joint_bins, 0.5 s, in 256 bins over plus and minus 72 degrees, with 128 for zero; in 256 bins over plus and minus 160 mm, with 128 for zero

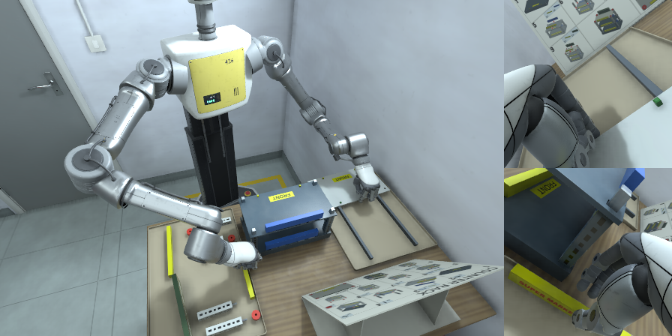R joints 65 57 -82 93 106 -38 -41, 649 -203 51, -1 0 -100, 24 97 0, 23, tips 15 31 135, 26 70 136, 7 70 136, -11 43 71. L joints 12 34 -15 104 27 -55 13, 651 333 31, 20 -5 -98, -95 24 -21, 0, tips 22 -47 87, 19 -48 133, 7 -47 81, -11 -43 72. Torso joints 825. Base. Camera 1001 -354 871, -62 34 -71, 50 87 -2

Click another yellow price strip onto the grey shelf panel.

126 126 128 125 128 128 126 57 128 128 128 128 128 128 128 128 128 128 128 128 128 128 128 128 128 128 128 0 128 128 128 128 128 128 128 128 128 128 128 128 128 128 128 128
